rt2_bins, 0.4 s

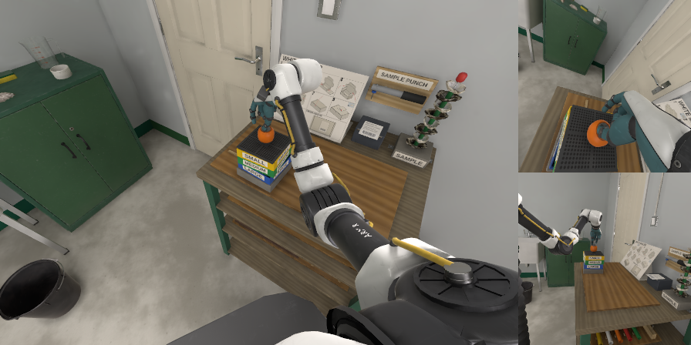R 601 -285 238, -1 10 -100, 97 24 1, 7, tips 14 37 124, 21 83 125, 6 35 74, -11 54 119, -21 39 60. Base. Head -24 49. Camera 62 -34 695, 60 -27 -76, -41 -91 0

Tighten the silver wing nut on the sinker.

0 128 127 127 128 128 127 255 131 138 123 128 128 128 128 128 128 128 126 126 128 128 128 128 128 128 128 128
